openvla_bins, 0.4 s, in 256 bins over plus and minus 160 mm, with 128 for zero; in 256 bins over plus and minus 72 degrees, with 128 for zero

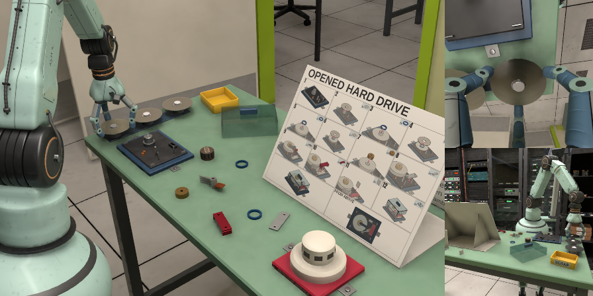R -308 -66 1529, 6 86 51, -100 4 6, 86, tips 0 -53 147, 44 25 146, -44 25 146. Base. Camera 748, -6 -85 -51

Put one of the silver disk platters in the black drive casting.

127 116 120 128 128 128 128 128 128 128 128 128 128 128 128 128 128 128 128
